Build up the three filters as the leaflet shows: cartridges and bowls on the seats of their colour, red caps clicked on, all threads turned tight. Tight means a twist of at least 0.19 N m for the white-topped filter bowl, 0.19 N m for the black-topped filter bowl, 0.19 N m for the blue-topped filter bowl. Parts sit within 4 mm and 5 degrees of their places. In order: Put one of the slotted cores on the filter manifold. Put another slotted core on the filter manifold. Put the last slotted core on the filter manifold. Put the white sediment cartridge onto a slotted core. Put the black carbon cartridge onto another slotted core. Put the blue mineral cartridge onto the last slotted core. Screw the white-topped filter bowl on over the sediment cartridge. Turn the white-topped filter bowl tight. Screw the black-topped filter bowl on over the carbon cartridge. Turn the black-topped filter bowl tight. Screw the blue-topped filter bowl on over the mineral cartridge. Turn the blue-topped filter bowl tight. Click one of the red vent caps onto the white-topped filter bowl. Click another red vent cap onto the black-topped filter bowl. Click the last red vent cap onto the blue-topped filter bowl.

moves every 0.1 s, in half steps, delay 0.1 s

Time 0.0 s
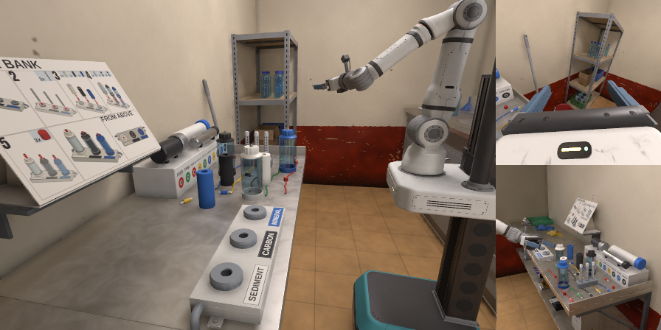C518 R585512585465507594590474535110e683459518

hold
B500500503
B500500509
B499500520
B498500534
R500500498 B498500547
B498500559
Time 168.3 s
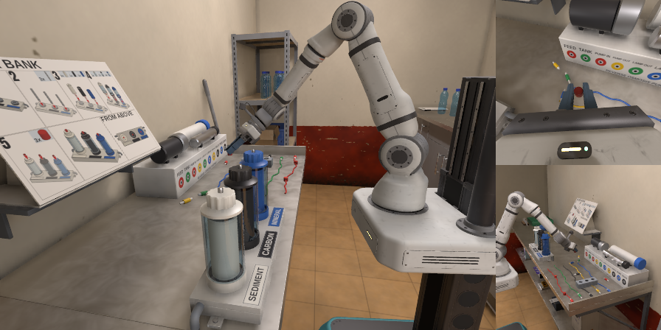C518 R477568503426564481476500597017e575468475

R505470386500474500500
R505470384498476500500
R505470386498476500500
R505472388500474500500
R507470388500474500500
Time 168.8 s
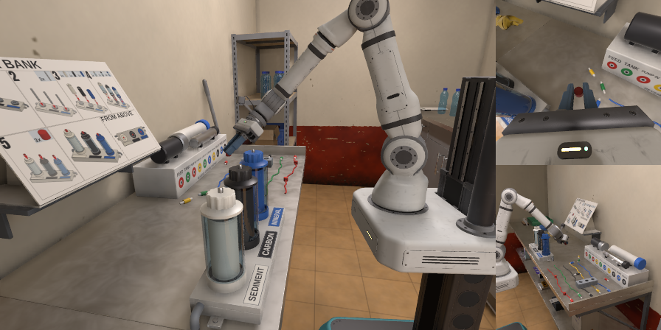C518 R478561475431564467457500590017e582463463

R507470386498476500500
R507470386498476500500
R507472388500474500500
R507470388500474500500
R507470388498476500500
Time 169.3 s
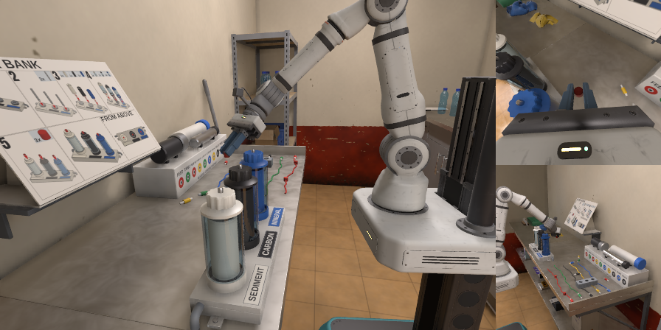C518 R480553442442565451435500576017e587460454

R507470388498476500500
R507470388500476500500
R507470388500476500500
R507470388498476500500
R507472388498474500500
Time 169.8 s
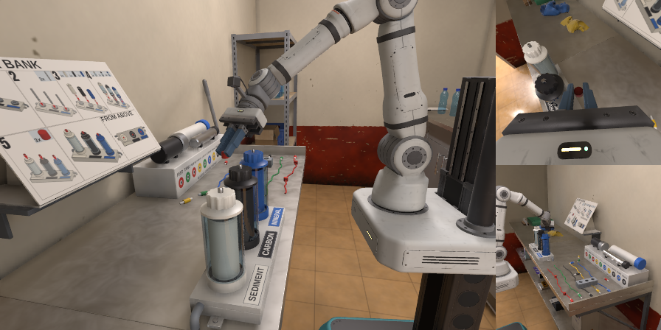C518 R482545412454565439421500561017e589460449

R507472390500474500500
R507470390500476500500
R507468390498476500500
R509470390498476500500
R507472394498476500500
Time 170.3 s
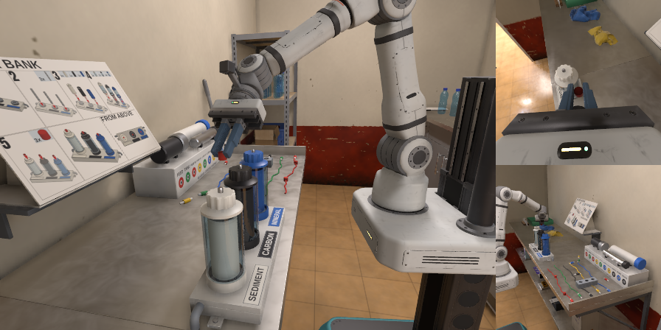C518 R484537382469565430409500541017e585461443

R507476404500478500500
R505480428500484500500
R504486454498490500500
R502492478
hold
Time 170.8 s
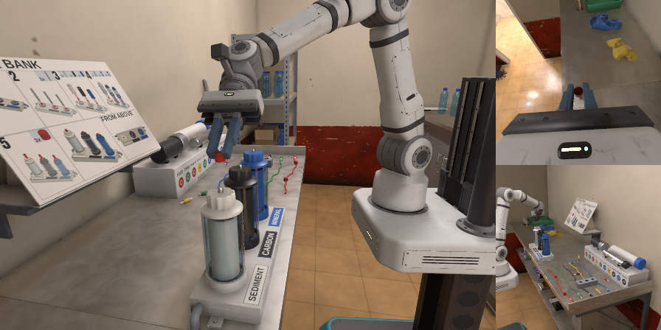C518 R485532363479565427404500528017e579463437

hold
hold
hold
hold
R500512502
R498526502
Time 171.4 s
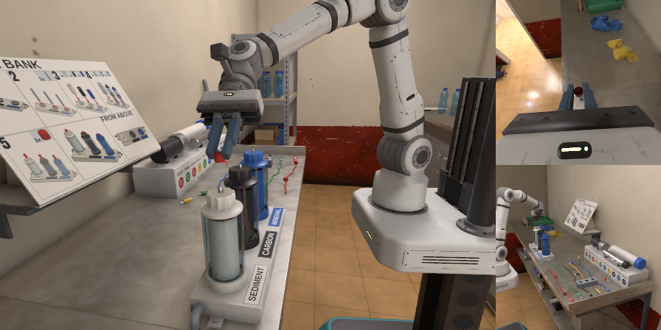C518 R485532362479564426404500527017e579463436

R496538502
R496542502
R498536502
R500526502
R500520502
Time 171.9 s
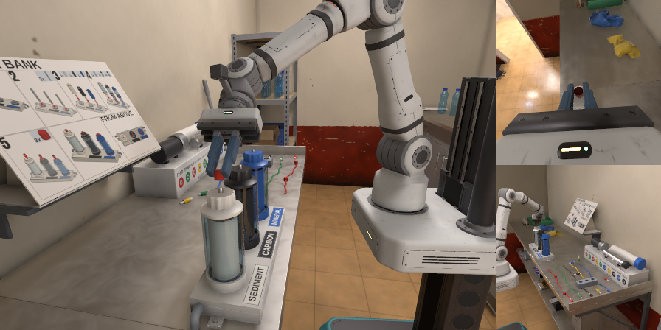C518 R484541362479564426404500527017e575465435

R500518502
R500516500
R500514500
R500520500504500500500
R500526500
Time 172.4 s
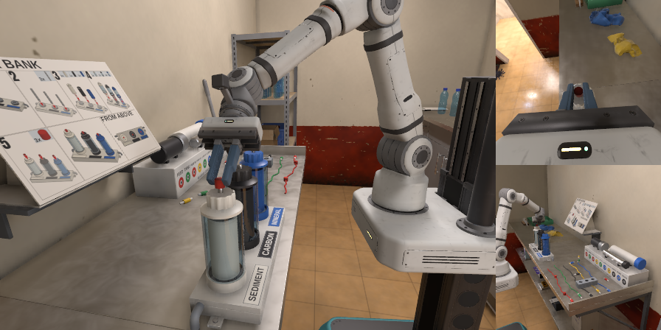C518 R484544363479563425404500527017e574465435

R500532498506500498500
R500536498508500496500
R500532500
R500536500506498496500
R498536502
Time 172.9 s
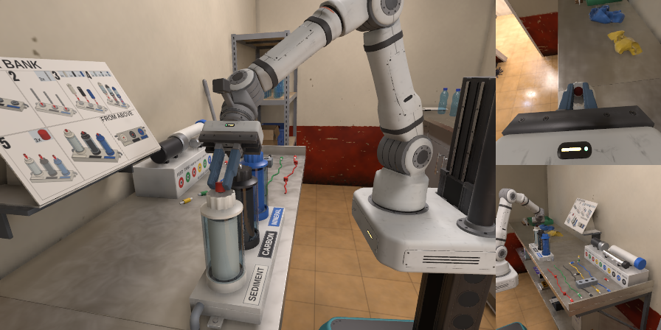C518 R484546362479565427404499527017e573465434

R498534502506500496500
hold
hold
R498512502502500496500
R498498502500500498500
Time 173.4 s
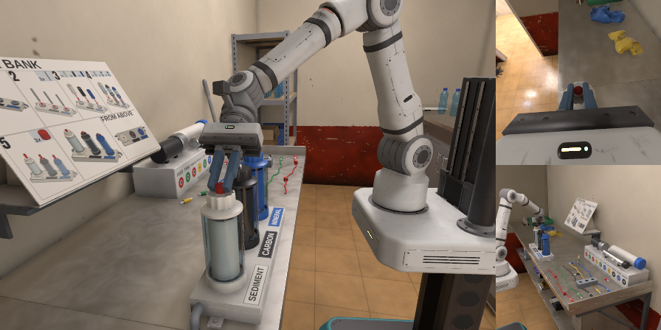C518 R484547362479565427404499527017e573466434

R498494502
R498494502498500500500
hold
hold
R498494502498500500520
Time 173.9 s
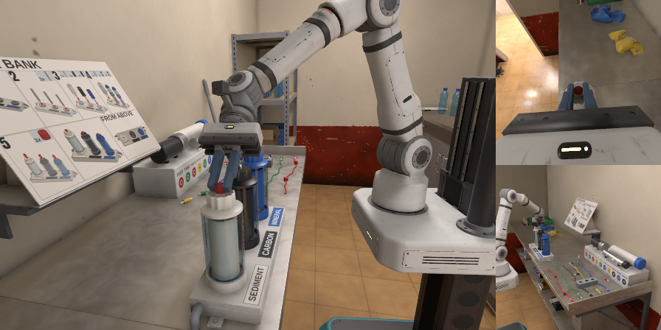C518 R484547362480565426404500527017e573466434

hold
hold
hold
hold
hold
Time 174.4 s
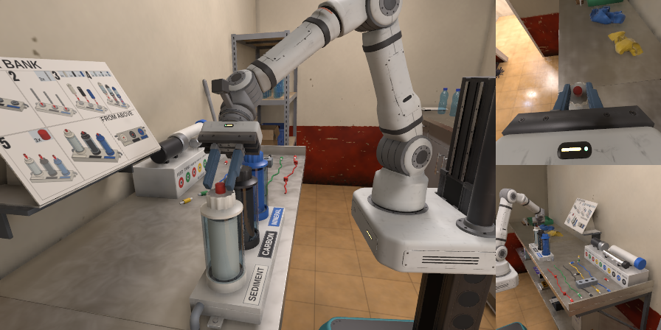C518 R484546362479564426404500527030e573465435

hold
hold
R506482514
R510466532500502500500
R518460560500508500500
R525466582500514500500
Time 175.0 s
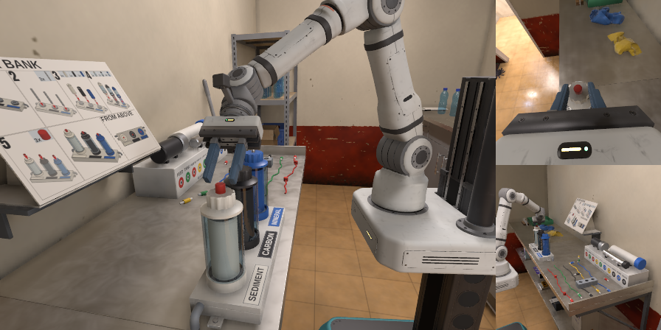C518 R485543365479564426404500527037e576464437

R531476598500520500500
R535486606502524500500
R535494608502526500500
R533496608500526498500
R533498610500526498500
